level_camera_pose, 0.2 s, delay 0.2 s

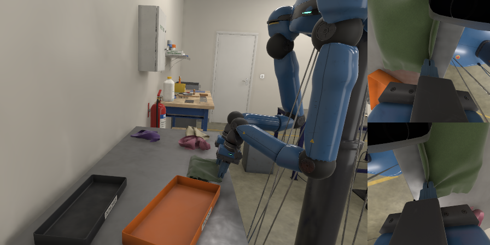R 196 451 1048, -25 97 2, -96 -25 8, 2. L 185 451 914, -25 97 2, 97 25 -8, 2. Base. Camera 469, 1 24 97, 100 -5 0
R549613512475597502404475508002 L546613479475597502597525492002 B500500500

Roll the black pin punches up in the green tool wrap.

R549613512483599501402483508017 L546613478482598501598518492017
